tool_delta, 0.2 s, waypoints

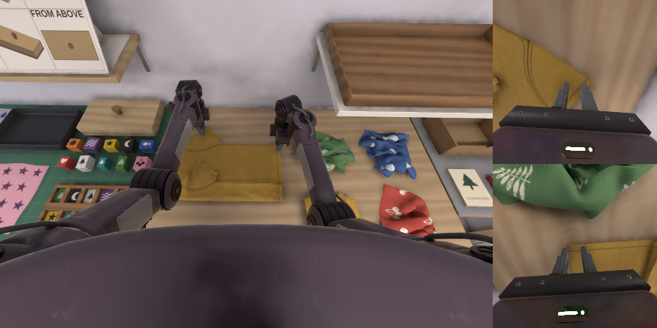R 132 655 435, 0 100 0, 0 0 -100, 24. L -189 656 512, 0 100 0, 1 0 100, 23. Base. Head 0 62. Camera 1483, 0 89 47, 100 0 0

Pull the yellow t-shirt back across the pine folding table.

R500500508500500500500 L500502507500500500500
